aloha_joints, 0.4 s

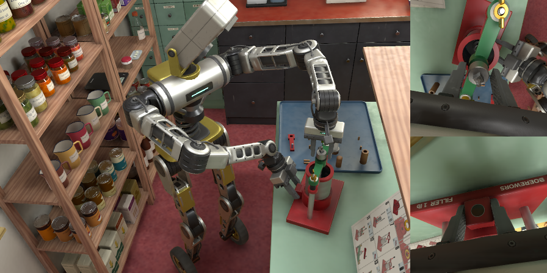R joints 86 -2 -114 85 -130 54 -99, 484 120 919, 51 26 -82, -45 89 0, 39. L joints 109 24 -103 67 -72 92 -16, 544 151 1129, 0 0 -100, -84 -54 0, 40. Torso joints 481. Base. Camera 1108 -613 2031, -65 39 -65, 60 79 -11
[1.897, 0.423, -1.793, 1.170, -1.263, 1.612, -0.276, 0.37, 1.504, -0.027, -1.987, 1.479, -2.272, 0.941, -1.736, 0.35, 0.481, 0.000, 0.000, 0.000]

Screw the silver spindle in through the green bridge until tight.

[1.945, 0.411, -1.882, 1.174, -1.199, 1.568, 0.658, 0.37, 1.505, -0.025, -1.986, 1.481, -2.271, 0.939, -1.737, 0.25, 0.481, 0.000, 0.000, 0.000]
